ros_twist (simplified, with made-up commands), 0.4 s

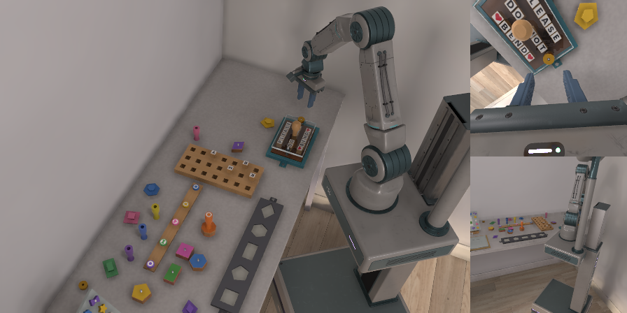R 132 -438 156, -1 1 -100, 39 -92 -1, 44. Base. Camera 772 821 1413, -19 -63 -75, -97 24 5

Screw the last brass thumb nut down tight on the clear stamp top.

twist: {linear: {x: 0.001, y: 0.000, z: 0.000}, angular: {x: 0.00, y: 0.00, z: 0.00}}
gripper: {position: 0.044}
cmd_vel: {linear: {x: 0.000, y: 0.000}, angular: {z: 0.125}}
